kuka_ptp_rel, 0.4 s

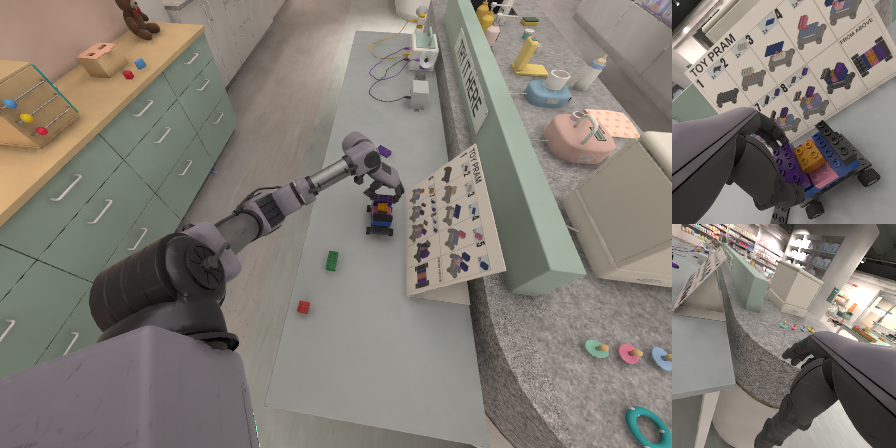R joints -33 81 136 31 -29 52, 411 -302 191, 11 24 -96, 94 30 18, 96, tips 15 -12 123, 26 105 124, 5 106 125, -16 106 122, -40 102 103. L joints 18 44 84 62 -72 -32, 536 500 105, 0 -1 -100, -89 46 0, 57, tips 16 -10 124, 24 -83 125, 5 -83 125, -12 -43 55, -28 -40 51. Torso joints 520. Base. Head 68 57. Camera 186 65 770, 20 50 -84, 93 -37 0

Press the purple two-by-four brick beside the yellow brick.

R: PTP_REL {A1 0.23, A2 -0.29, A3 0.05, A4 0.42, A5 -0.28, A6 -0.53}
L: PTP_REL {A1 -0.37, A2 -0.25, A3 -0.01, A4 -0.18, A5 0.38, A6 -0.12}
L: GRIP(42.7)
